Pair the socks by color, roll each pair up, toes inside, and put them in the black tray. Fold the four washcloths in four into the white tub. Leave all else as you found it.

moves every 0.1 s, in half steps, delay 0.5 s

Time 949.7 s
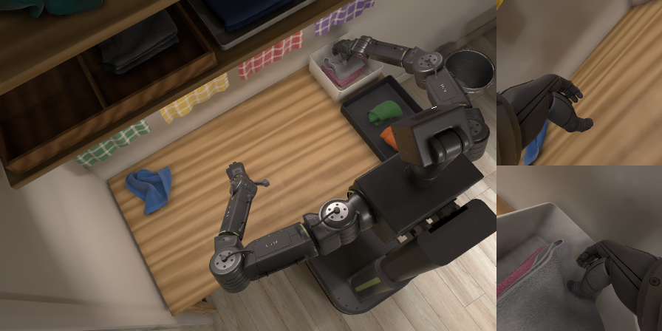C568 R564856513496600506448493585032t513518604i518562605m503564605r489563602l477565592e622781441 L464837375498600507534507406041t512487604i518433605m503433605r489432603l476431592e468762282

R505498493t503519491i500486496m501493499r500495500l500496500
R505498491t503520490i500484495m500492498r500495500l500496500
R505498491i499484495m500492498r500495500
R507500491t502521489i499483494m500491497r500495499l500497500
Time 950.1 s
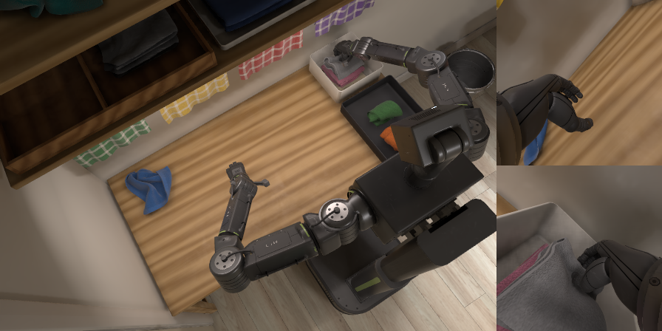C568 R564856512496600506448493585008t514534600i517554603m503557603r489558602l477559592e624780441 L464837375498600507534507406041t512487604i518433605m503433605r489432603l476431592e468762282

R507500491t502522489i499483494l500497500
Rr501496499
Rt502523488i499482493m501491497
Rr501496500l500499500
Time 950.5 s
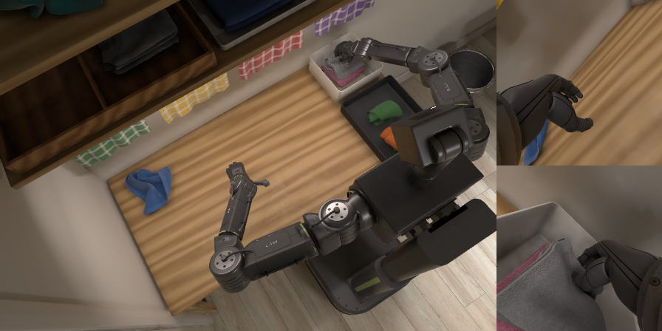C568 R565856511496600506448493585006t514535601i518553604m503554604r489554603l477553592e626779441 L464837375498600507534507406041t512487604i518433605m503433605r489432603l476431592e468762282

Rl500499500
Rr500496499
Rt502524487r500496499l500499500
Ri497481493m500491496
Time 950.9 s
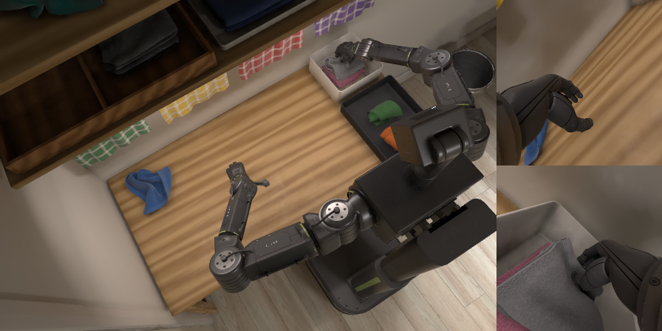C568 R566856510496600506448493585006t515535602i519553605m503553605r489552603l477550592e628779441 L464837375498600507534507406041t512487604i518433605m503433605r489432603l476431592e468762282

hold
hold
Rm500490497r500496499l500499500
hold
Ri499480492m500490496
Rt503525486r501496499l500499500
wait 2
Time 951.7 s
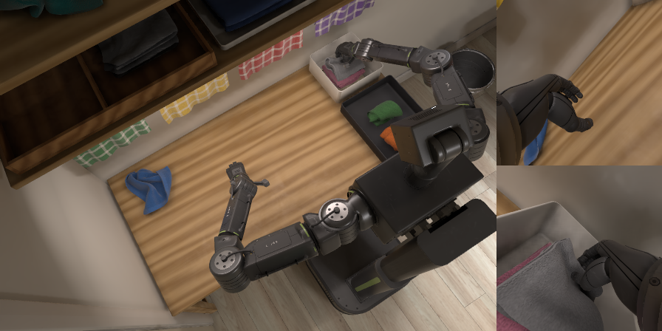C568 R566856510496600506447493585005t514534602i517553605m504552605r489550603l477549592e628779441 L464837375498600507534507406041t512487604i518433605m503433605r489432603l476431592e468762282

R502494496
R505486495
R505478495
R505472493
R505468493
R505466493
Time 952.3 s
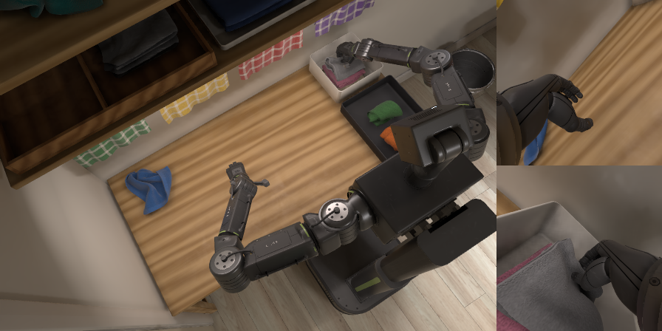C568 R566856510496600506447493585005t513534602i514552605m503552605r489549603l476548592e628779441 L464837375498600507534507406041t512487604i518433605m503433605r489432603l476431592e468762282

R505468493e513478506
R505472493
R503476494
R502482496
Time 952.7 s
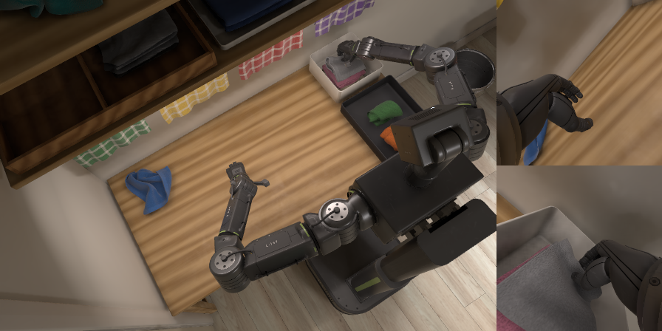C568 R566852509496600506448493585005t513534602i514552605m503552605r489549603l477547592e630777442 L464837375498600507534507406041t512487604i518433605m503433605r489432603l476431592e468762282

R502488496
hold
hold
hold
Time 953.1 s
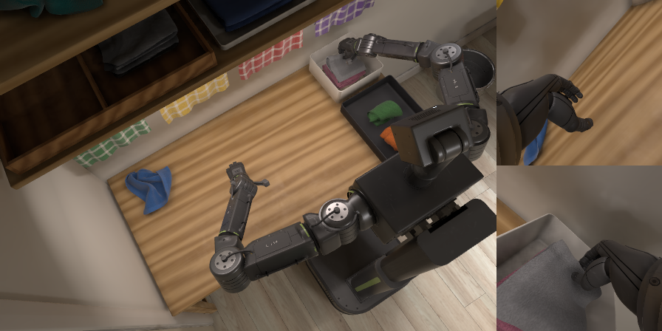C568 R567847508496600506447493585005t513534602i514552605m503552605r489549603l477547592e634774443 L464837375498600507534507406041t512487604i518433605m503433605r489432603l476431592e468762282

R502488496
R505476493
R508462487498500498500
R510452483
